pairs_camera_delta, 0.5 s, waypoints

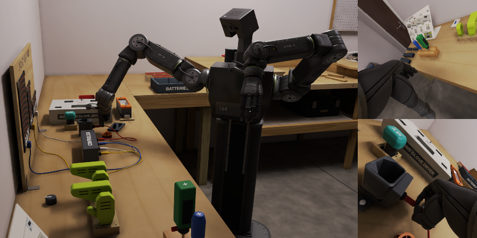R -381 39 1771, -5 95 30, -27 -31 91, 0, tips 12 32 90, 16 45 93, 6 38 52, -9 36 47, -18 35 43. L 208 -16 1135, -3 95 31, 24 -29 93, 81, tips 13 10 103, 18 -89 104, 3 -90 105, -11 -90 102, -24 -88 86. Base. Camera 628, 3 -95 -31

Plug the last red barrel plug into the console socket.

R: position x=+5 y=+1 z=+1 rotation rx=+0.0 ry=-0.2 rz=-0.1 thumb thumb_x=+5 thumb_y=+13 thumb_z=-8 index index_x=+3 index_y=-14 index_z=-10 middle middle_x=+0 middle_y=+0 middle_z=+1 ring ring_x=+0 ring_y=-1 ring_z=+0 little little_x=+0 little_y=+0 little_z=+0 | L: position x=-3 y=+1 z=-1 rotation rx=+0.1 ry=+0.1 rz=-0.2 | base forward=+0 left=+0 turn_left=+0.1
